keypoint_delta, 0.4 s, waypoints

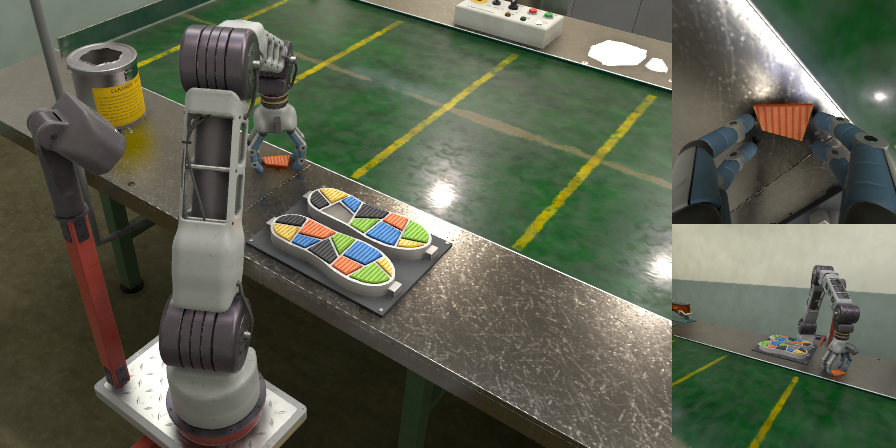R -120 861 1308, 0 100 0, 98 0 18, 65, tips 18 -41 147, 18 41 147, -18 41 147, -18 -41 147. Camera 879, 1 62 78, 100 -2 0

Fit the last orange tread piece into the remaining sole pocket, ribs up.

R500506499525499505476499496t500510499i500487499m500487499r500513499
